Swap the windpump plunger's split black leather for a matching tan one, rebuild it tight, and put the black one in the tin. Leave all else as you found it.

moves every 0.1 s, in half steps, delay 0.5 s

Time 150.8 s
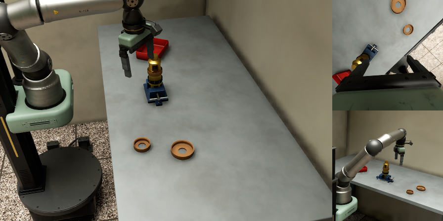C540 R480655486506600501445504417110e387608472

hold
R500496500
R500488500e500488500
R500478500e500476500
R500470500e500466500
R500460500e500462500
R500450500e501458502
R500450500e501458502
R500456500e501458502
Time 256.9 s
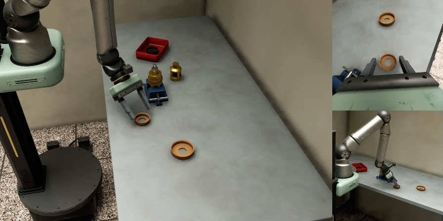C540 R480702481549572451430500429066e445570505

R500500500500500500497
hold
R500500500500500500497
hold
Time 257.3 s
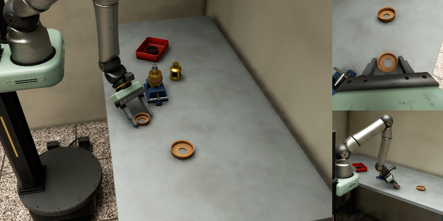C540 R480708481550572451430500429063e449576503

R500500500500500500497
hold
hold
hold
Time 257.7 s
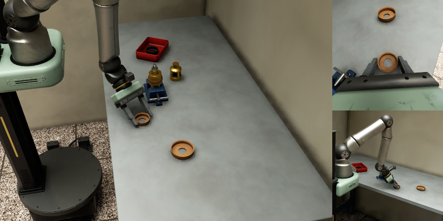C540 R481708481550572451430501429060e449576503

R500480500500498500500
R501456502500496500500
R502430512500492500500
R507412523500488500500
R510408541500486500500
R516416558500484500500
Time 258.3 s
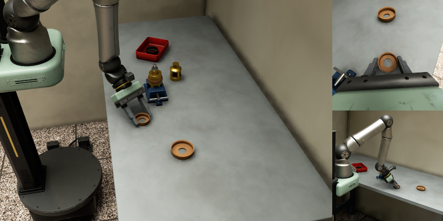C540 R481707481550572451430500429055e449576503

R521428575500480500500
R524440585500480500500
R526450590500480500500
R525456595500480500500
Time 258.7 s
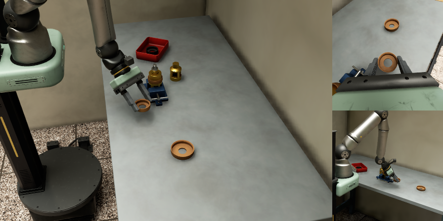C540 R482691484553571455435501424055e438562508

R525466595500484500500
R523484589500486500500
R517514562500490500500
R507536529500494500500
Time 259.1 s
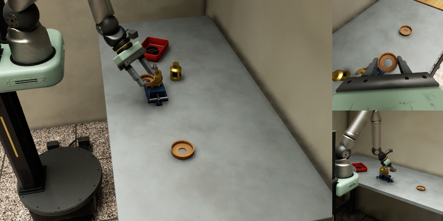C540 R486676501559571463447500415055e425549520

R505534509
R501520502
R500510500
hold
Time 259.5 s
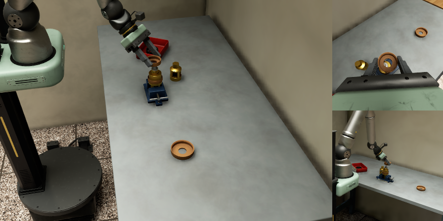C540 R491670521563571470457500410055e419545529

hold
hold
hold
hold
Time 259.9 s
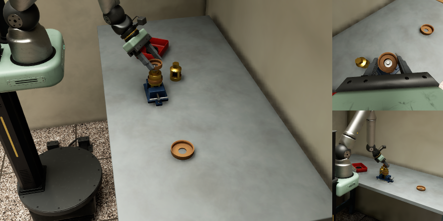C540 R492677523564572471459500409055e426549530

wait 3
R500504500
R500506500
R500508500
R500508500
R500510500
R500510500
